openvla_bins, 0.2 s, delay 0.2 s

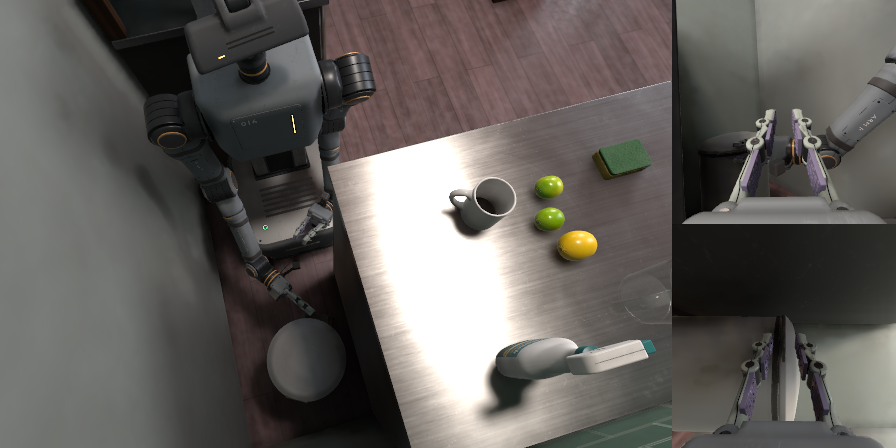R -89 281 1348, 77 61 -19, 0 -30 -95, 30. L -110 40 1333, -45 57 -68, -87 -46 19, 21. Camera 1723, 0 -31 -95

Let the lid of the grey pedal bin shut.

108 115 129 128 128 128 211 128 128 128 127 128 128 161
